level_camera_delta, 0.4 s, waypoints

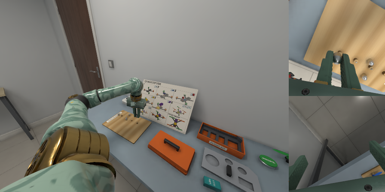R 439 364 -275, 0 100 0, -50 0 86, 110. L -49 393 511, 0 100 0, -94 0 33, 15. Base. Head 60 26. Camera 501, 0 44 90, 100 0 0

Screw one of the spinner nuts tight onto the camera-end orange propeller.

R500499500500500500500 L516469489499479501485 B500500500 E500500
